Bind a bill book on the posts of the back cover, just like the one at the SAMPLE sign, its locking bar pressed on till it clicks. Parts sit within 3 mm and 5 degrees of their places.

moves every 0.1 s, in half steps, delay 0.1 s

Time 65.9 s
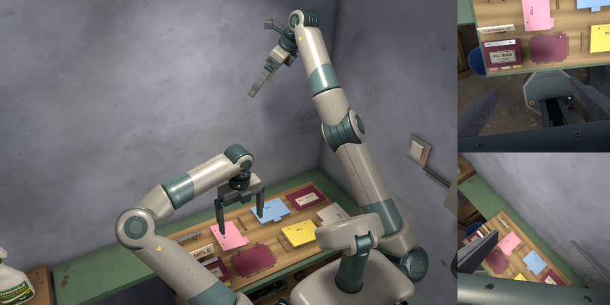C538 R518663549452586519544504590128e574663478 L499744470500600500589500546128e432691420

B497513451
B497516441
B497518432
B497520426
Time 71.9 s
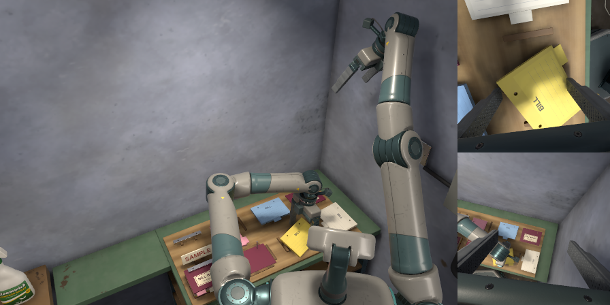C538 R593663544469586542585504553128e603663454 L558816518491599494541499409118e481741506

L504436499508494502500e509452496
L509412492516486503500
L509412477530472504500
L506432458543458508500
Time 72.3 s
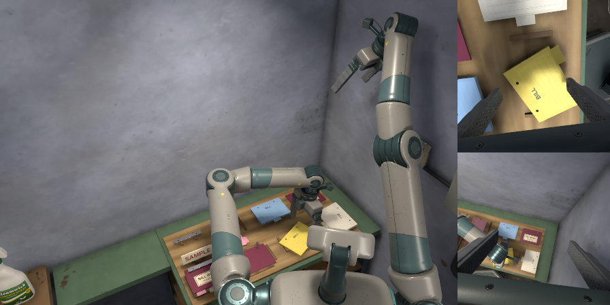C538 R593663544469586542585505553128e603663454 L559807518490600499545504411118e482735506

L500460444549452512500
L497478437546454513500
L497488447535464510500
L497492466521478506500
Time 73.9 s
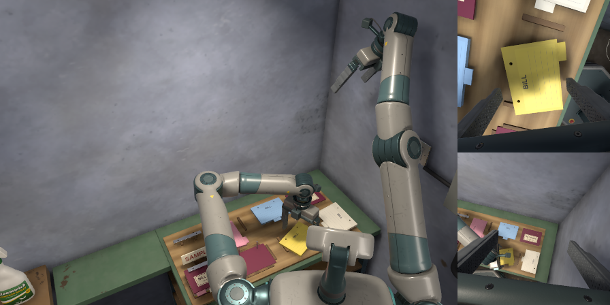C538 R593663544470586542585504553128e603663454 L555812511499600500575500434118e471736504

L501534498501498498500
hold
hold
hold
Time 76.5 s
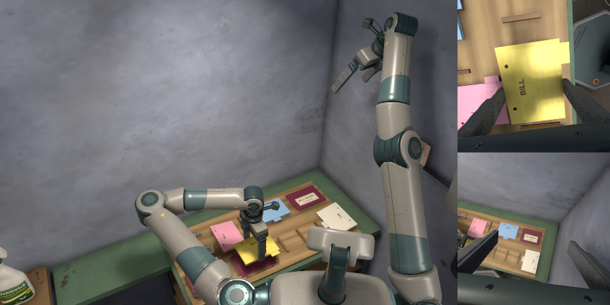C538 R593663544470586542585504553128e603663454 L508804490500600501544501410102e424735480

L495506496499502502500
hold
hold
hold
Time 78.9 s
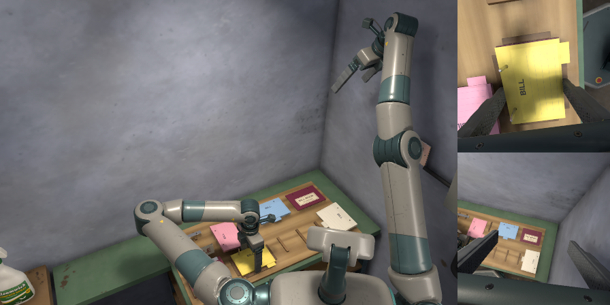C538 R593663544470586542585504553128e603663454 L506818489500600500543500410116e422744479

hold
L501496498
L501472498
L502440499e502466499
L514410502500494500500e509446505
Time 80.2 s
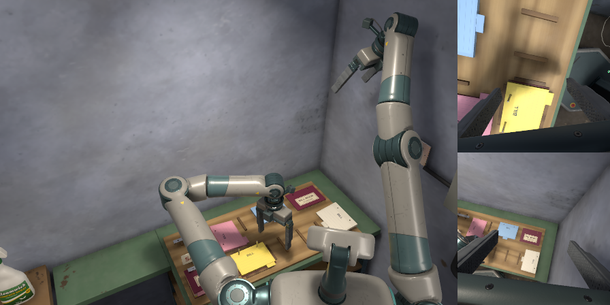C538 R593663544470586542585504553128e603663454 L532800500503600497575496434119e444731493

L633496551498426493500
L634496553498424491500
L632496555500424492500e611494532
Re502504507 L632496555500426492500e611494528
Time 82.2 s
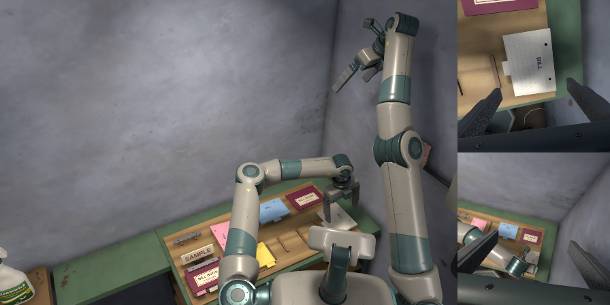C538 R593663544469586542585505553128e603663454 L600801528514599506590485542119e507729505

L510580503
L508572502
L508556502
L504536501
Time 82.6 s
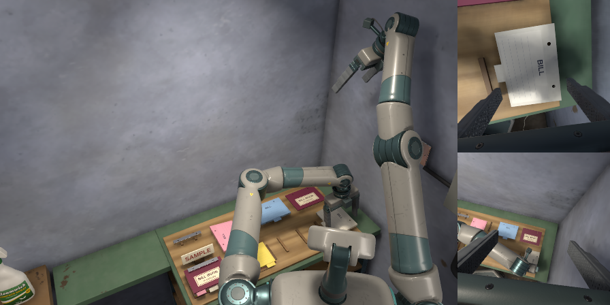C538 R593663544469586542585505553128e603663454 L602813529514599506590485542119e510737506

hold
hold
hold
hold
hold
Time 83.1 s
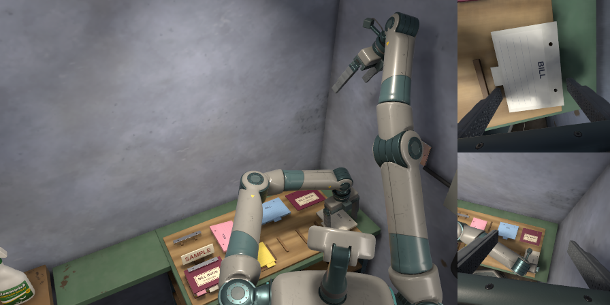C538 R593663544469586542585505553128e603663454 L602817529514599506590485542119e510740506

L499498498502500499460
L499498498502500499460
L501498498501500498460
L498498499500498500490
L498484499500498500490
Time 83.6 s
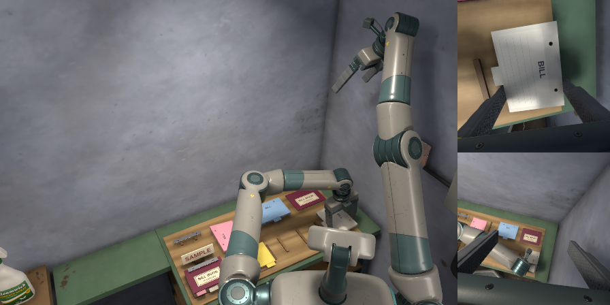C538 R593663544469586542585505553128e603663454 L602817529514599507590484542102e510740506

L499460498500500500490
L491430495500496500500
L476408489500490500500
L448414479499478502500
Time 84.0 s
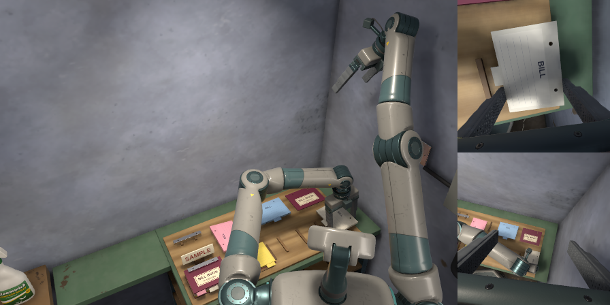C538 R593663544469586542585505553128e603663454 L602812529514599507589484542102e510737506

L416438465499466504500e426446497
L390468454496452505500e407454496
L373488449494442505500e395462495
L368498445494434507500
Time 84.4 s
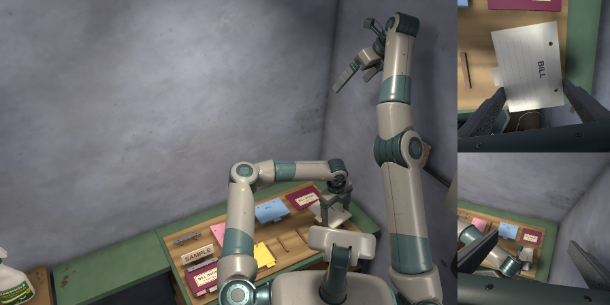C538 R593663544469586542585505553128e603663454 L591801525512599509581485557102e500728505

L366500445492428506500
L369502443492422506500
L369502443490420505500
L369504443491418504500
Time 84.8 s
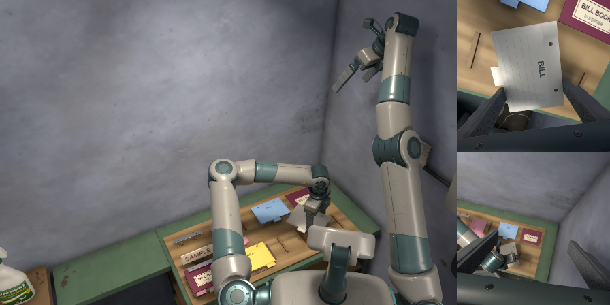C538 R593663544469586542585505553128e602662454 L570801517506599509554489584102e482723503

L369502443491418504500e394486471
L370502444491420502500e392486465
L371502442491422502500e389490460
L371502442489428501500e385494452
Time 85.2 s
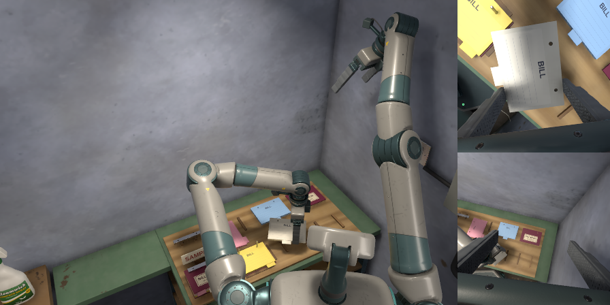C538 R593663544469586542585505553128e603662454 L549802508501600506512494599102e465720499

L373502443491432502500e382500447
L379504444492442500500e386506442
L392504450494452500500
L412512460496466501500
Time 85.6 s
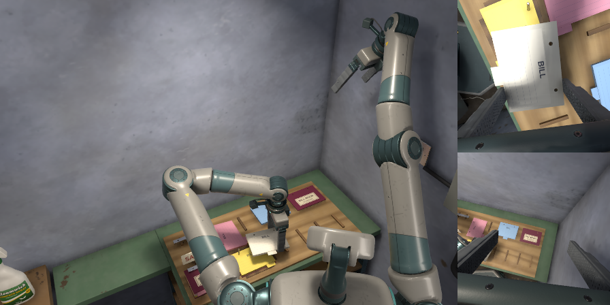C538 R593663544470586542585504553128e603663454 L528802499500600502473498596102e445719491

L439520472496478501500
L466522482
hold
hold
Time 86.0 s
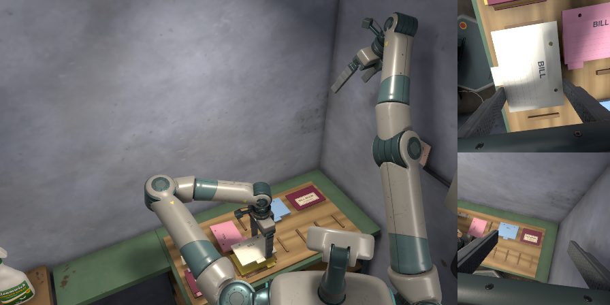C538 R593663544470586542585504553128e603663454 L516805494501600500458501591102e433722484

L501500498
hold
hold
L502500499502500501500
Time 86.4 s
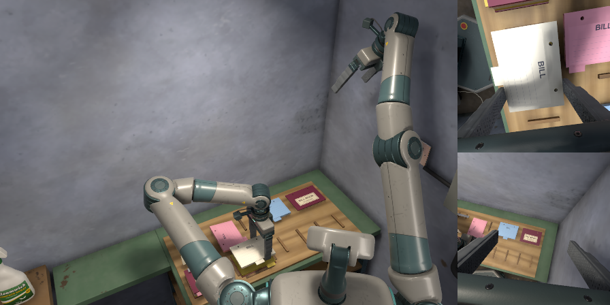C538 R593663544470586542585504553128e603663454 L516806494500600499458501591102e433723484

L502502499
L502506499
L502508499
L502516499
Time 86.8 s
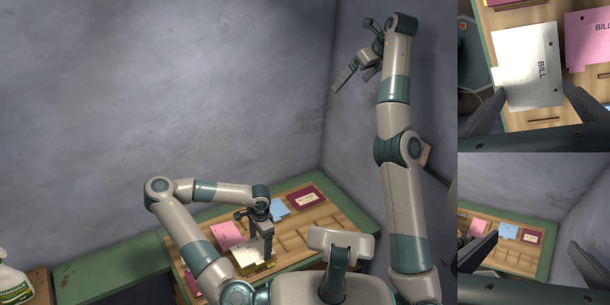C538 R593663544470586542585504553128e603663454 L516807494500600500458500591102e433723484

L502524499
L501530496
L501532496
L501532498
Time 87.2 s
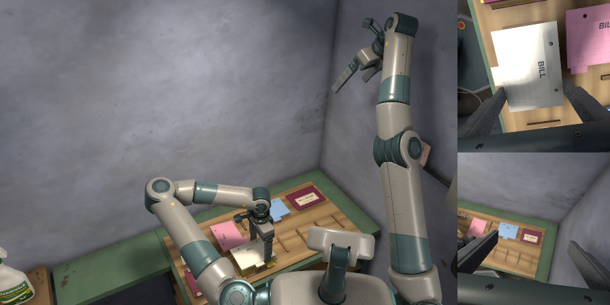C538 R593663544470586542585504553128e603663454 L516810494500600500458500591102e433725485

L501528498
L501520498
hold
hold
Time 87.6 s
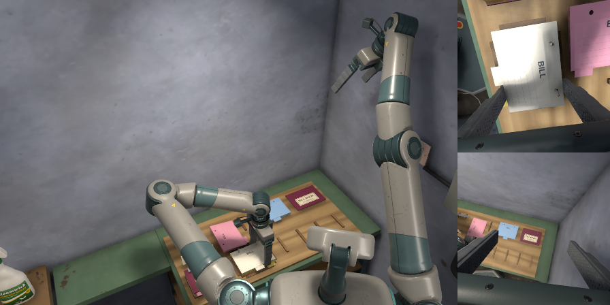C538 R593663544470586542585504553128e603663454 L516815494500600500458500591102e433729486

hold
L503500497502500501516
hold
hold
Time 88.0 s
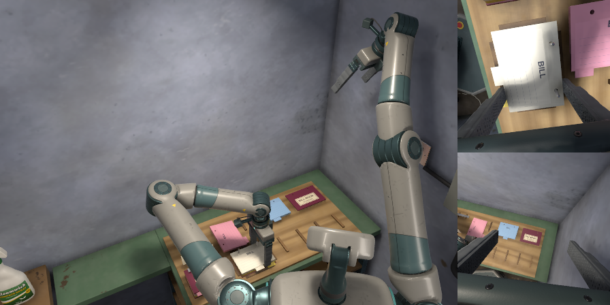C538 R593663544470586542585504553128e603663454 L516816494500600499458501591104e434729486

hold
L501494498
L501468498e500476494
L498438501500496500500
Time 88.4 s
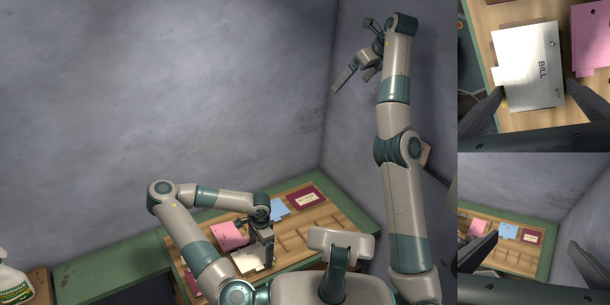C538 R593663544470586542585504553128e603663454 L516816494500600500458500591118e434729486

L484414518502476501500
L465412536504452501500
L447434553505426504500
L436460563507410506500e473480471
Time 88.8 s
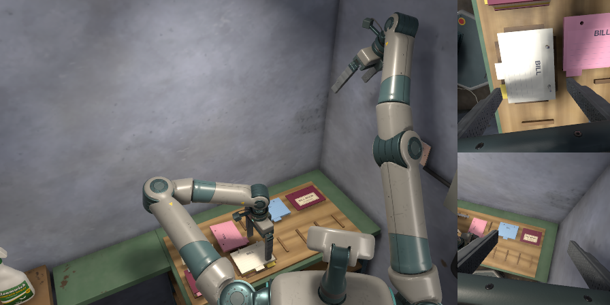C538 R593663544469586542585504553128e603663454 L514805496500600501449499586118e431722483

L433480566506400508500e481482478
L434490564505396510500
L437492561505396510500
L437494559503396511500
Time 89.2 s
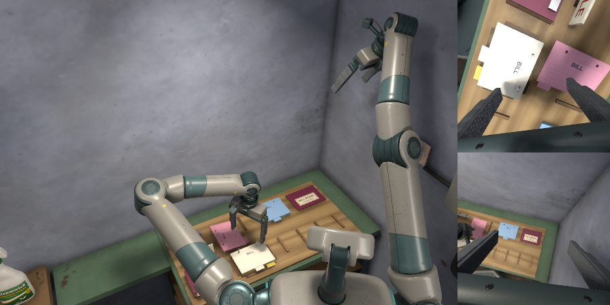C538 R593663544470586542585504553128e603663454 L503800507496600503412495548118e427719478

L434494562503396511500
L432494564501398511500e505496504
L432494564501408511500e505496504
L437494559500426508500e507496504
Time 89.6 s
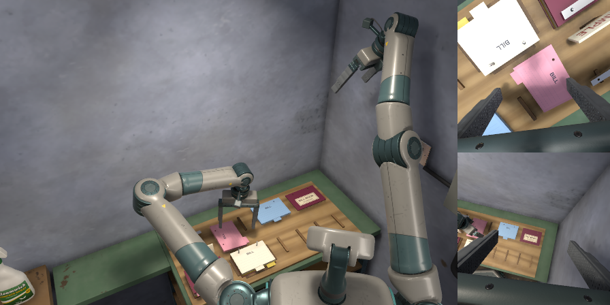C538 R593663544470586542585504553128e603663454 L492799517489599499401489491118e426719477

L455496541500452506500e509500507
hold
hold
hold
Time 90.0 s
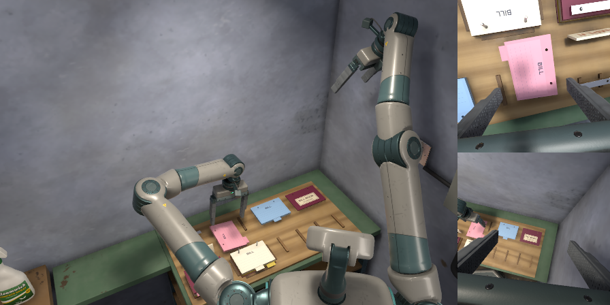C538 R593663544470586542585504553128e603663454 L484799525487599494410486459118e427718477

hold
hold
hold
hold
L503496497
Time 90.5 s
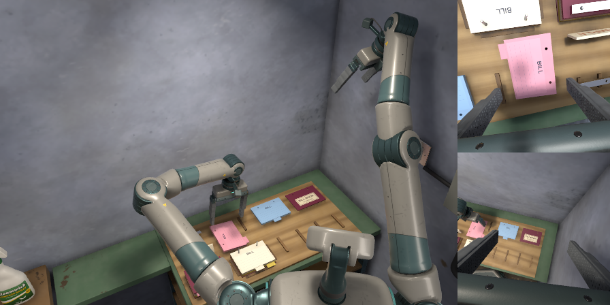C538 R593663544470586542585504553128e603663454 L484799526487599494410485458118e427718477

L505496497
hold
L502498499
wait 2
L499526498
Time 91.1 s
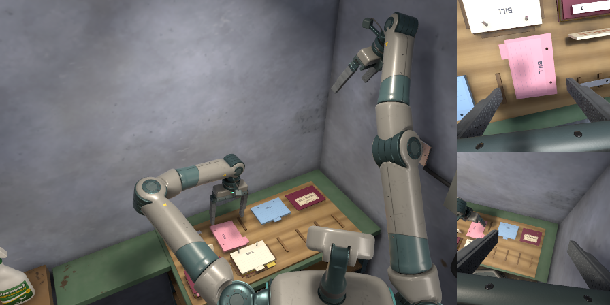C538 R593663544470586542585504553128e603663454 L484799526487599495410486459118e427718477

L495552494499498502500
L491576493498498501500
L490580493
L491572493
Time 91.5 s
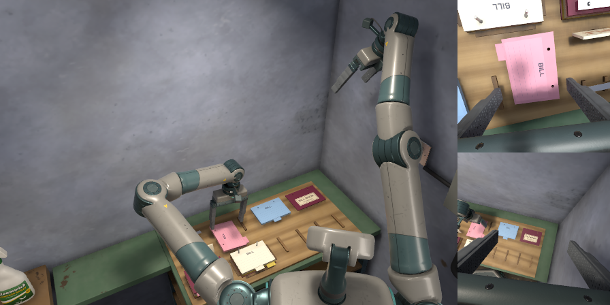C538 R593663544470586542585504553128e603663454 L483807525486599494411485458118e427721479

L493558494
L495534494
L499516496
hold
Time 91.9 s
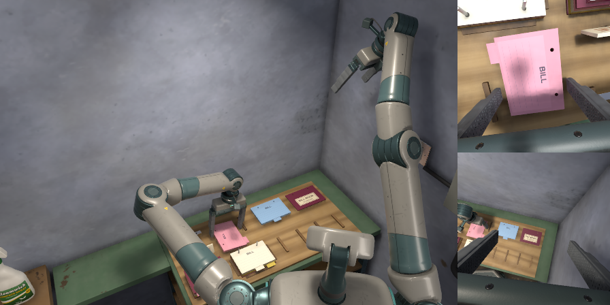C538 R593663544470586542585504553128e603663454 L481817525486599493411485458118e426727480

hold
L501500496500500500460
L501500498500502500460
L501498498500502500460
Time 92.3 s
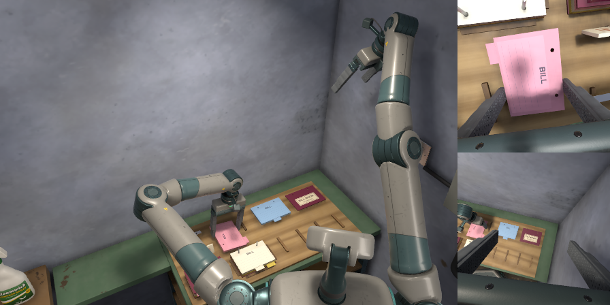C538 R593663544470586542585504553128e603663454 L481817525486599493411485458102e425727479

L501498498500500500490
L501494498500500500490
L501472498500500500490
L502444499e504472495
L503410497500504500500e501456488
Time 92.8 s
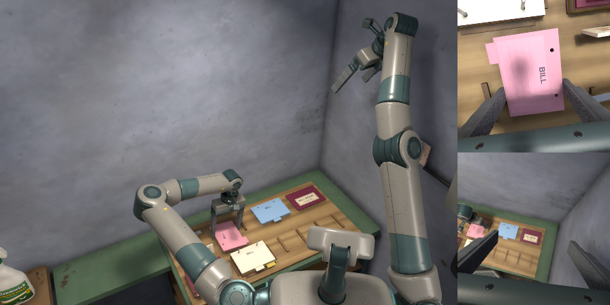C538 R593663544470586542585504553128e603663454 L481816525486599493410485458102e425727479

L509390492500514500500e501448484
L529400473501538498500e500456485
L551424452502564494500e499468487
L565458440502584492500e502484494
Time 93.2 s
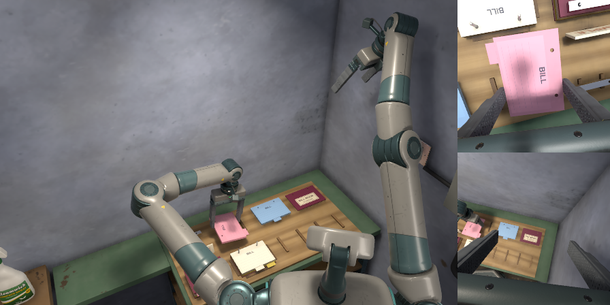C538 R593663544469586542585504553128e603663454 L482801524487599495407486465102e425719476

L569480435500592492500e501494498
L569494435498594491500e501502502
L566498436496596491500e505504506
L567502434496596491500
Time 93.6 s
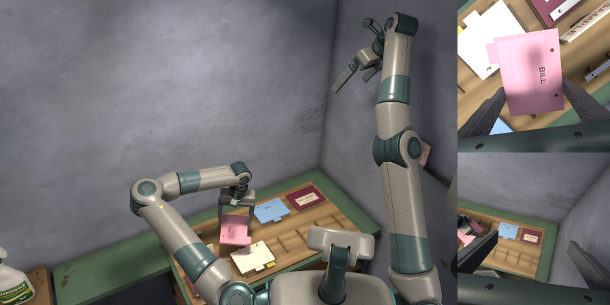C538 R593663544470586542585504553128e603663454 L493796514490599502401490513102e425717475

L569502435495596490500
L570502429494596492500
L573506427491594493500e526506526
L567518432493584494500e531510530
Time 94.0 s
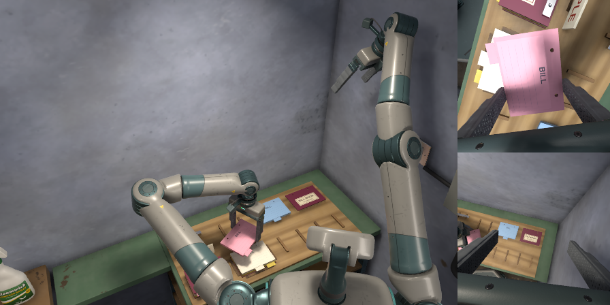C538 R593663544470586542585504553128e603663454 L504797504496600503422495562102e426718477

L556532441493570496500e530516532
L539544459495546496500
L519546476
L509532490
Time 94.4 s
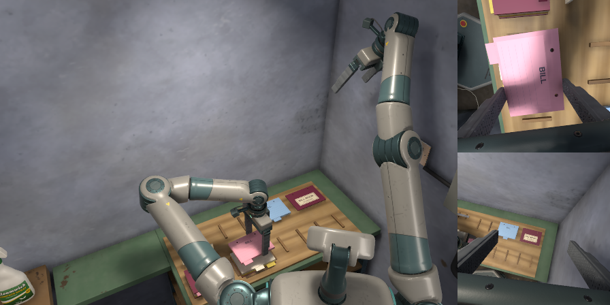C538 R593663544469586542585504553128e603663454 L513801494499600501454499589102e431720482

L503516497
hold
hold
hold
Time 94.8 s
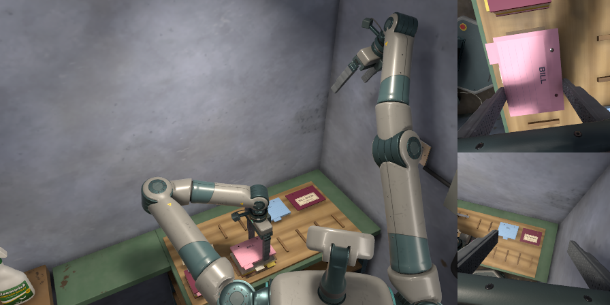C538 R593663544470586542585504553128e603663454 L514806493500600500458500591102e431723483

L501498498
hold
hold
L501498498
hold
L501498498
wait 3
L501500496500498500500
L501502496
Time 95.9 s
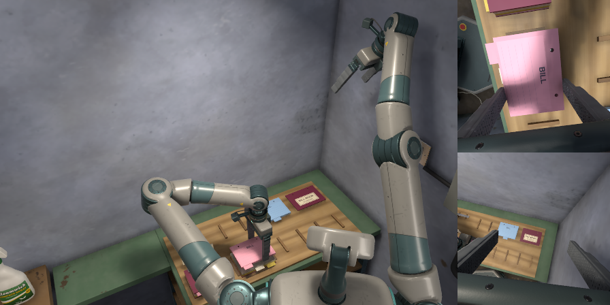C538 R593663544470586542585504553128e603663454 L514806493500600500458500591102e431723483

L501508496
L501518498
L502526499
L501532498
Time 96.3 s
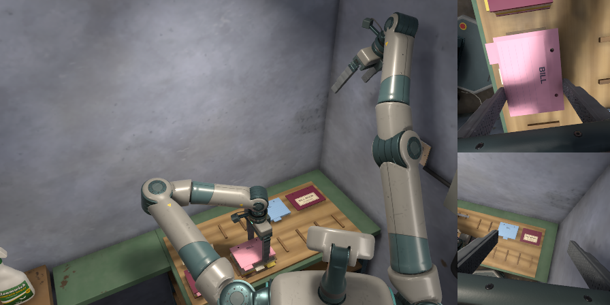C538 R593663544470586542585504553128e603663454 L513807493500600500457500590102e431724483

L503532497
L501522496
hold
L501502498
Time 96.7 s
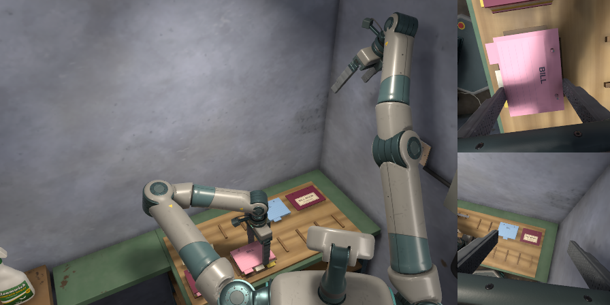C538 R593663544470586542585504553128e603663454 L514813493500600500457500590102e431727484

hold
hold
hold
L501500498500500500517
hold
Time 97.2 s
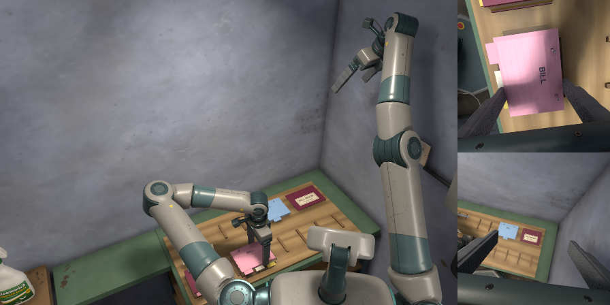C538 R593663544470586542585504553128e603663454 L513813493500600500457500590102e431728484

hold
hold
L502482499
L502456499e502470492
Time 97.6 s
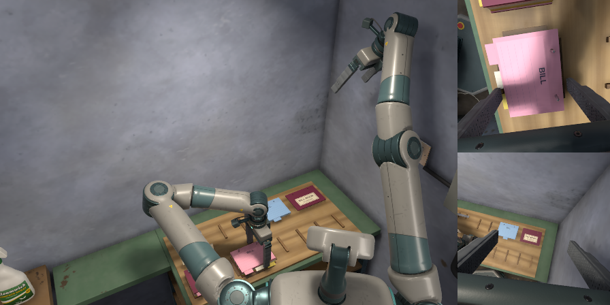C538 R593663544470586542585504553128e603663454 L513813493500600500457500590119e431728484

L513434512
L532426534
L553438561
L569458585
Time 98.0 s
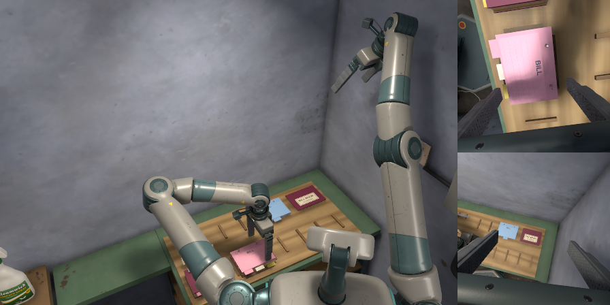C538 R593662544470586542585504553128e603663454 L516804496500600500457500590119e432722484

L578478597
L583490603e593498554
L585494603e596500550
L585496603504502499500
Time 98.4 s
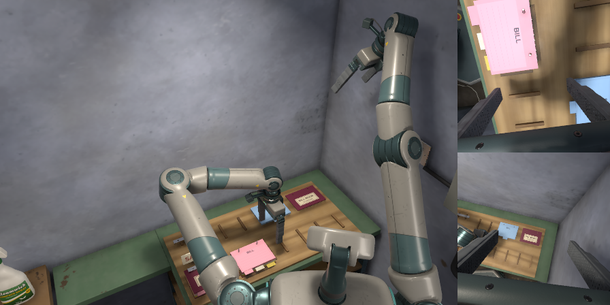C538 R593663544469586542585505553128e603663454 L528800512500600499457501590119e445720491

L585496603
L584496605
L584498605
L584496605
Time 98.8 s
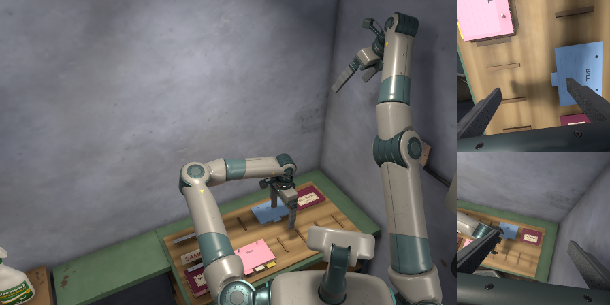C538 R593663544470586542585504553128e603663454 L542800529500600500458500591119e461721498

L586498606
L584496605
L584496605
L584498605
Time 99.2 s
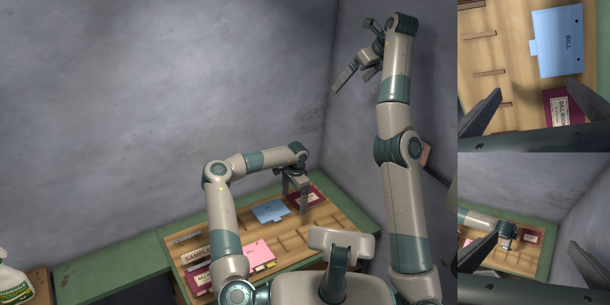C538 R593663544470586542585504553128e603663454 L555799546500600500458500591119e479724503

L579496602504502499500
L575498594
L565496583
L555498570504500499500
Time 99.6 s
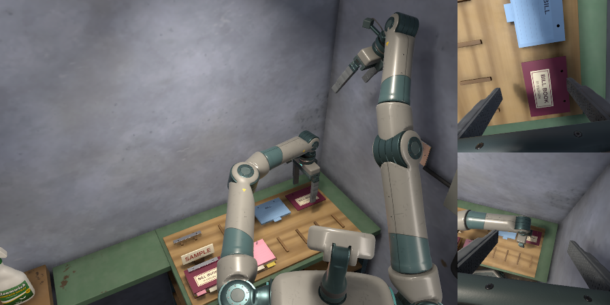C538 R593663544469586542585504553128e603663454 L568799563501600500458500591119e502729505

L542498556
L531498542
L518498524
L507498510
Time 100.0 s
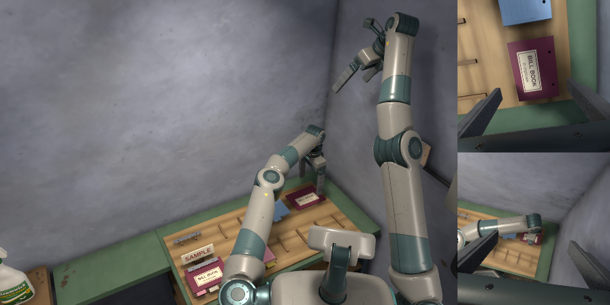C538 R593663544469586542585505553128e603663454 L576799572501600500458500591119e523734502

hold
hold
hold
L499528498500500500500
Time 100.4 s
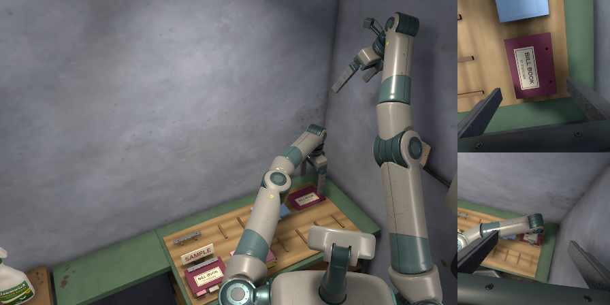C538 R593663544469586542585505553128e603663454 L577799573501600501458499591119e529735501

L499556498498498501500
L499580498
L499584496
L497574495
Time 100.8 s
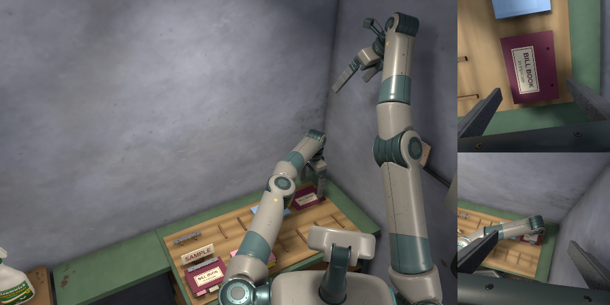C538 R593663544469586542585505553128e603663454 L577808574500600500457500591119e533740500

L498560493
L496538493
hold
hold
